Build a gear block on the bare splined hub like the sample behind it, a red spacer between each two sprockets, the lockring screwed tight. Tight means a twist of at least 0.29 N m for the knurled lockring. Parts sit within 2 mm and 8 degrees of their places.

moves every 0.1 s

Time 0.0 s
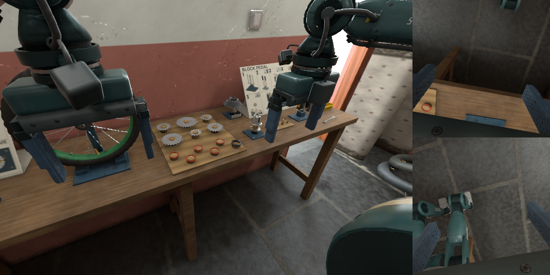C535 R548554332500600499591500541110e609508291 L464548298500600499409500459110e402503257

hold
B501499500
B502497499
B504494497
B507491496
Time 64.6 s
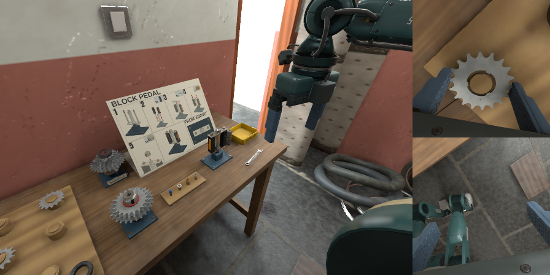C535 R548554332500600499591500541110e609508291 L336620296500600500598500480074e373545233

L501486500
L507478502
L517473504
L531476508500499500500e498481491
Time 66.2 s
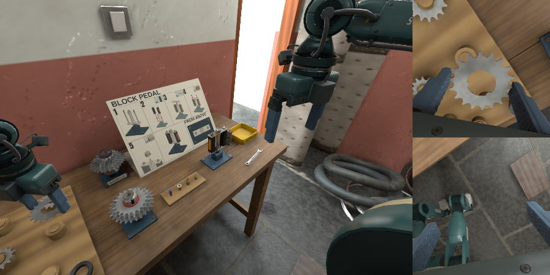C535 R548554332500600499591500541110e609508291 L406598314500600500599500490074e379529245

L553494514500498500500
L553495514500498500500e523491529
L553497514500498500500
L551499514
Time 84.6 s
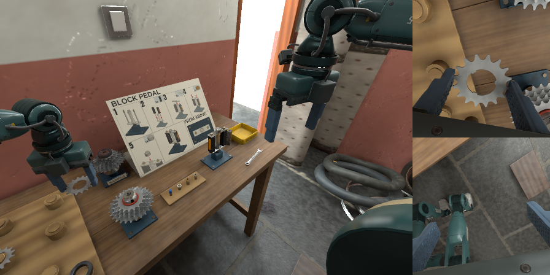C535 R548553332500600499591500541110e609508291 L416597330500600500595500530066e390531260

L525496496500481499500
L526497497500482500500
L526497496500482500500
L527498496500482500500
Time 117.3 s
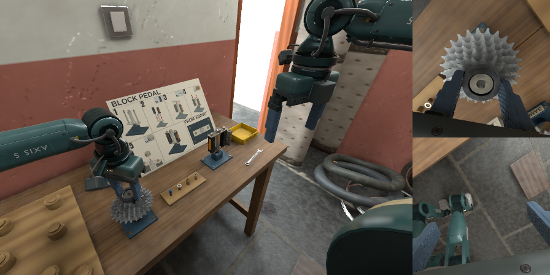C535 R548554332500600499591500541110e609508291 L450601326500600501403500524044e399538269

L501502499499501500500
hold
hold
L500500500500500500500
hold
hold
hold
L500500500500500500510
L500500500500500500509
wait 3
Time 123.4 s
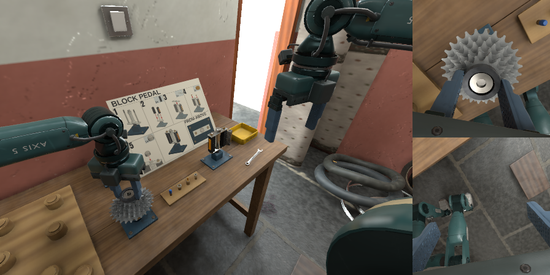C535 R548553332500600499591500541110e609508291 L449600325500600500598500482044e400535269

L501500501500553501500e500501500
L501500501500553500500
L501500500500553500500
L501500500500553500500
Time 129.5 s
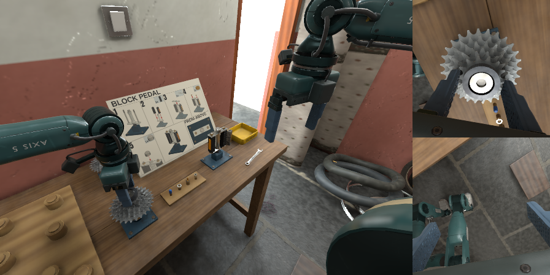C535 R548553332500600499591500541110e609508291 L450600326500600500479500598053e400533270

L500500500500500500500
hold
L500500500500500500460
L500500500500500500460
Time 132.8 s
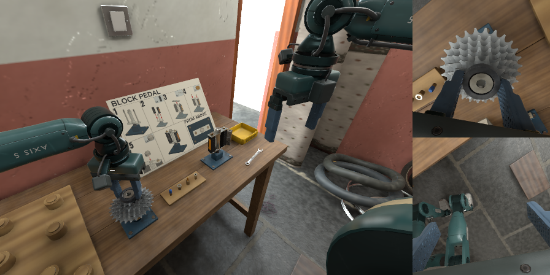C535 R548553332500600499591500541110e609507291 L450600326500600500401500515044e399539269

L501501499500518500500
L501501499500504500500
hold
L500500500500500500500
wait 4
L500500500500500500510
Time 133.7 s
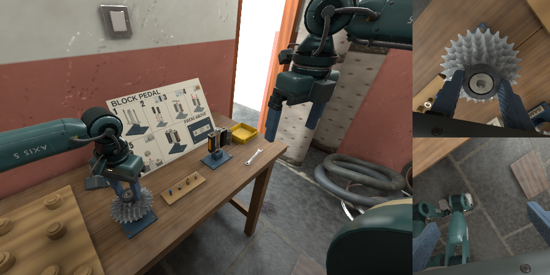C535 R548553332500600499591500541110e609507291 L449600326501600500403500524044e399539269

L500500500500500500509
hold
hold
L500500500500489500500
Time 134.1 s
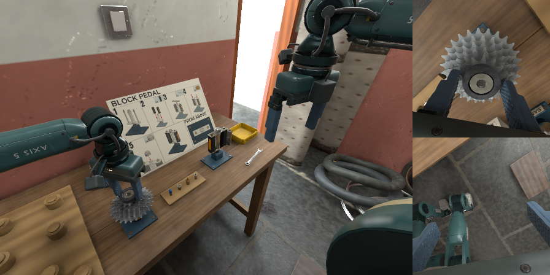C535 R548553332500600499591500541110e609507291 L450600326501600500403501524053e399539269

L500500499500468500500
L500500499500453500500
L500500500500448500500
L500500500500448500500
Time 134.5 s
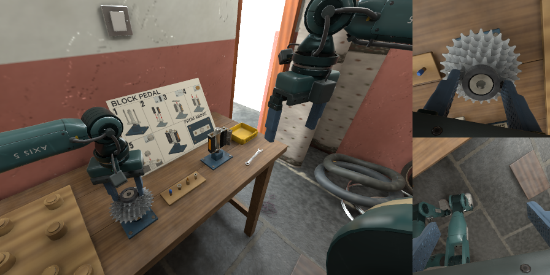C535 R548553332500600499591500541110e609507291 L450600325500600500407500464053e399539269

L500500500500448499500
L500500500500447499500
L500500500500447500500
L500500500500448500500e501494500
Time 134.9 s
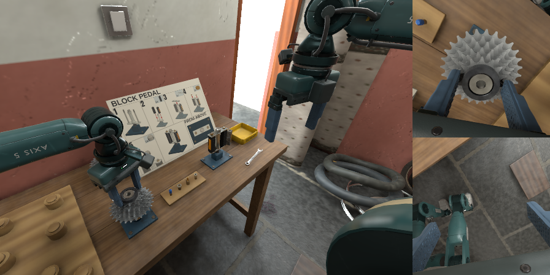C535 R548553332500600499591500541110e609507291 L450601325500600500461500408053e399539269

L500500500501448500500
L500499500501448500500
L500499500500447500500
L500500500500448499500
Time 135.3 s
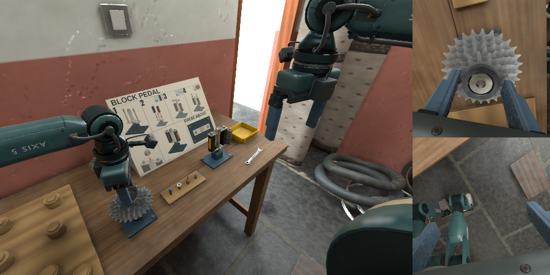C535 R548552332500600499591500541110e609507291 L450599325500600500538500408053e399536269

L500500500501448500500
L500500500501447500500
L501500500500448499500
L500500500500448499500
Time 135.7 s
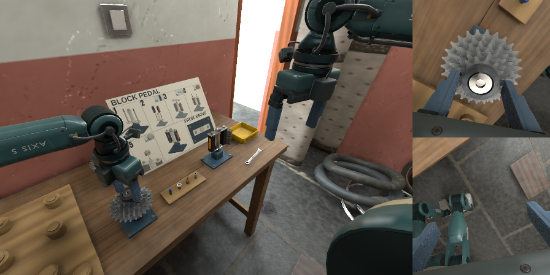C535 R548552332500600499591500541110e609507291 L450599325500600500593500462053e399536269

L500500500500448500500
L500500500500447500500
L500500500500447500500
L500500500500447500500
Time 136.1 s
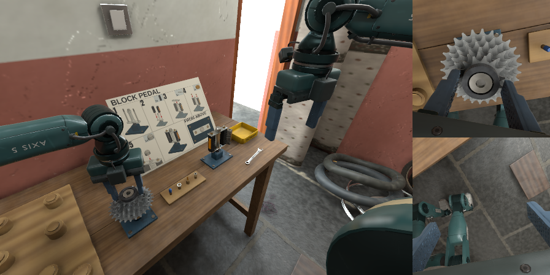C535 R548552332500600499591500541110e609507291 L450599325500600500592500539053e400535269

L500500500501448500500
L500500500501448500500
L499500500500448500500
L500500500500448499500e501495501
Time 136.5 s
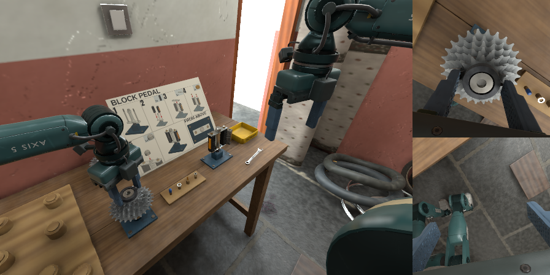C535 R548552332500600499591500541110e609507291 L450600325500600500536500593053e400534269

L500499500500447499500
L500500500500457500500
L500501500500479500500
L500500500500495500500
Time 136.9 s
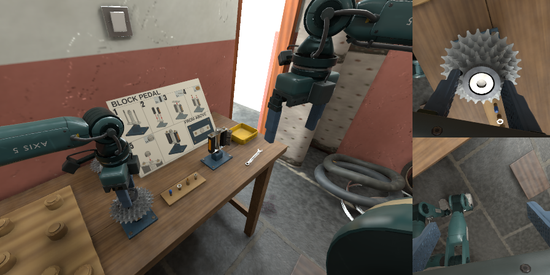C535 R548554332500600499591500541110e609508291 L450601325500600500479500598053e400534270

hold
L500500500500500500460
L500500500500500500460
L500500500500500500460
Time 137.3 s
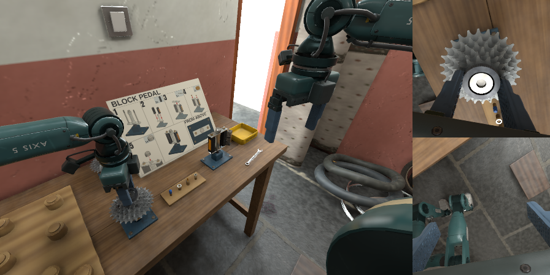C535 R548554332500600499591500541110e609508291 L450601325500600500478500598044e400534269

L500500500500500500460
L500500500500500500490
L500500500500500500490
L500500500500510500490
L500500500500531500500
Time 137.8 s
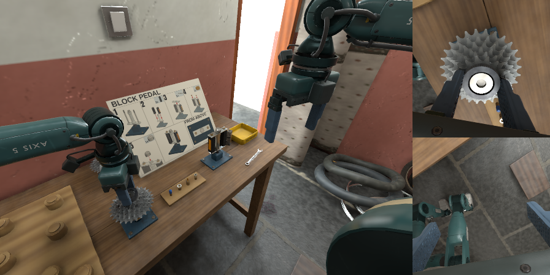C535 R548554332500600499591500541110e609508291 L450601326500600500490500600044e400534269

L500500500500547500500
L500500500500551501500
L500500500500552501500
L500500500499552501500
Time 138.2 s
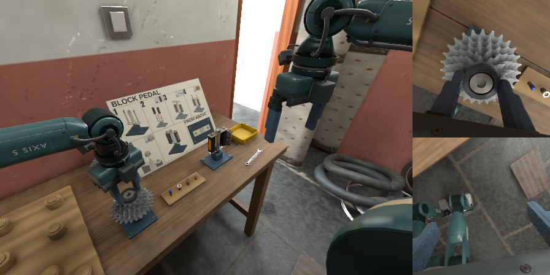C535 R548554332500600499591500541110e609508291 L450601325500600500563500578044e399536269

L500500500499553501500
L500500500499553501500
L500500500499553501500
L500500500500552501500
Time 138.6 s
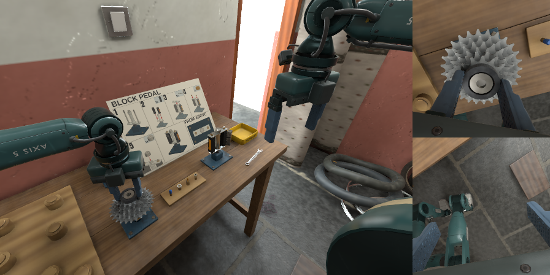C535 R548554332500600499591500541110e609508291 L449601325500600500599500510044e399537269

L500500500500553501500
L501500500500553501500
L501500500500553501500
L501500500500553501500
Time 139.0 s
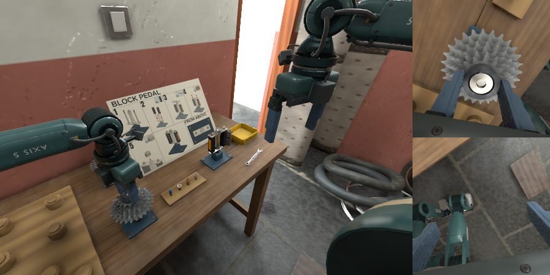C535 R548554332500600499591500541110e609508291 L449601325500600500577500436044e399538269

L501500500500553501500e501497500
L501500500500553501500
L501500500500553501500
L501500500500553500500
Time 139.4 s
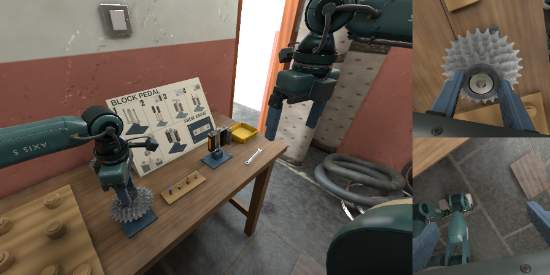C535 R548553332500600499591500541110e609507291 L449600325500600500508500400044e399537269

L501500500500552500500
L501500500500552500500
L501500500499553500500
L501500500499553500500
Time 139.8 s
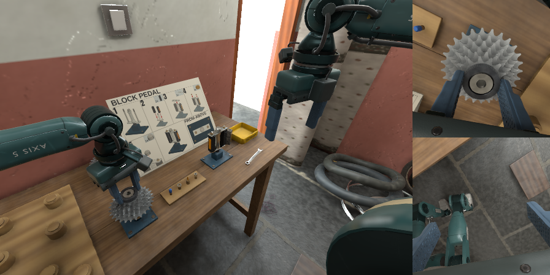C535 R548553332500600499591500541110e609507291 L449600326500600501435500424044e399538269

L501500500499553500500
L501500499499553500500
L501500499499553501500
L501500499500552501500e501499501
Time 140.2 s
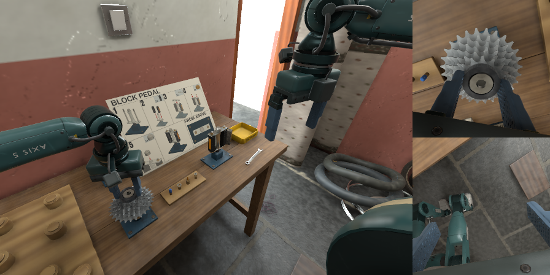C535 R548553332500600499591500541110e609507291 L450600326501600500400501493044e399540269

L501500499500543501500
L501500499499522501500
hold
hold
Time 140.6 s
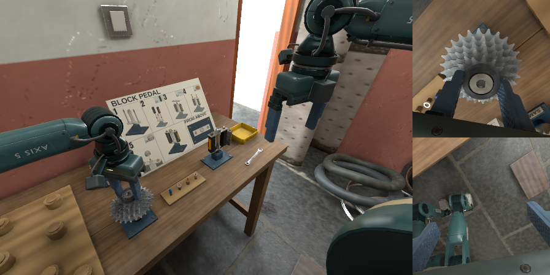C535 R548553332500600499591500541110e609507291 L450600326501600500403501523044e399540269

L501500499500500500510
L501500499500500500509
hold
hold
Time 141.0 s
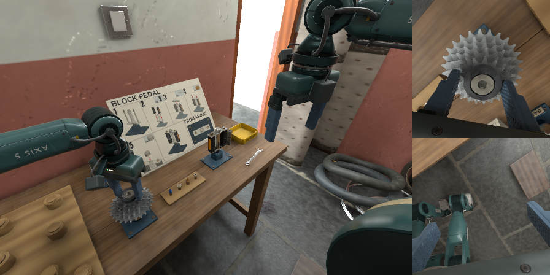C535 R548553332500600499591500541110e609507291 L450600325501600500403501523053e399540269

L499500501500497501500
L499500500500481500500
L500500500500461500500
L500500500501451500500
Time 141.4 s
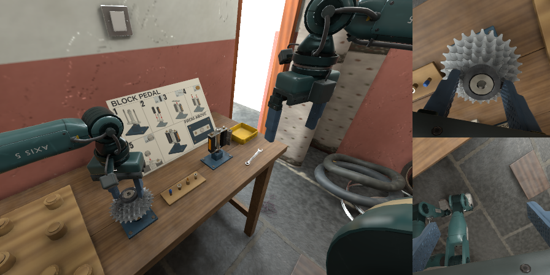C535 R548553332500600499591500541110e609507291 L450600325500600500400500493053e399540269

L500500500501449500500
L500500500500449499500
L500500500500449499500e500497500
L500500500500449500500
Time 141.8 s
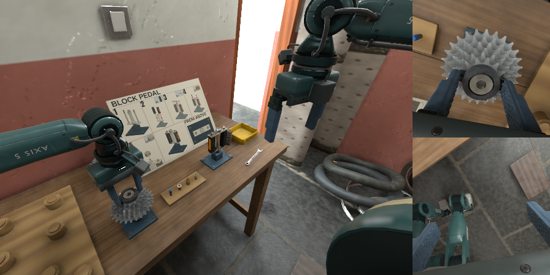C535 R548554332500600499591500541110e609508291 L450601325500600500441500419053e399540269

L500500500501449500500
L500501500501449500500
L500500500500449500500
L500500500500449499500e501495500
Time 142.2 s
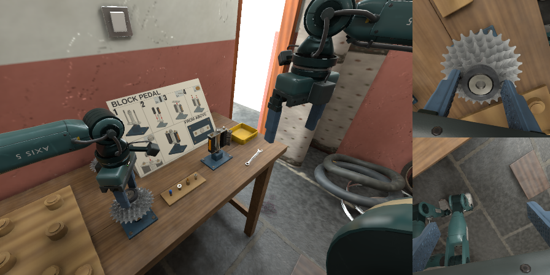C535 R548554332500600499591500541110e609508291 L450601325500600500514500401053e399539269

L500500500501449499500
L500499500500449500500
L500499500500449500500
L500500500500449500500
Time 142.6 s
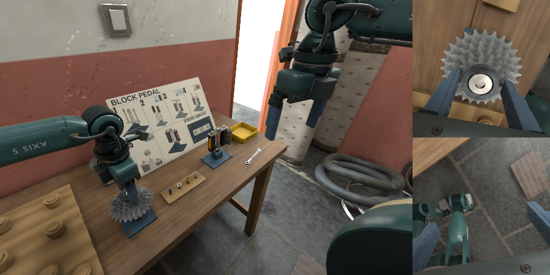C535 R548552332500600500591500541110e609507291 L450600325500600500573500431053e400536269

L500500500501449500500
L500500500501449500500
L500500500500449499500
L500500500500449499500
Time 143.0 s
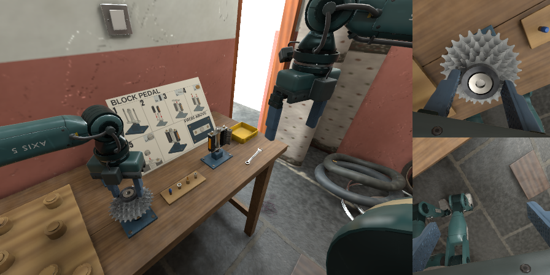C535 R548552332500600499591500541110e609507291 L450599325500600500599500511053e400535269

L500500500500448500500
L500500500500448500500
L500500500500449500500
L499500500501450500500
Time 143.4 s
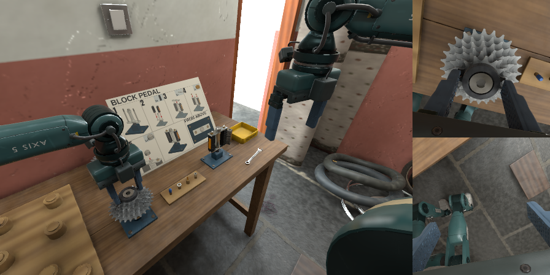C535 R548552332500600499591500541110e609507291 L450600325500600500563500578053e400535269

L500500500501449500500
L500500500500449500500
L500500500500451499500
L500500500500468499500
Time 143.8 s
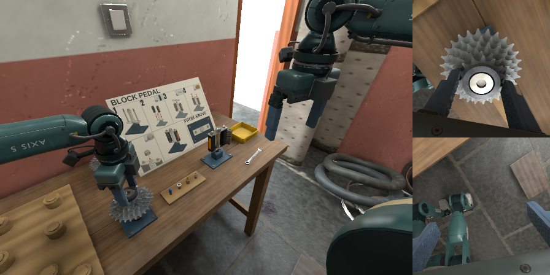C535 R548552332500600499591500541110e609507291 L449600325500600500495500600053e400534269

L500500500500488500500
hold
L500500500500500500460
L500500500500501500460
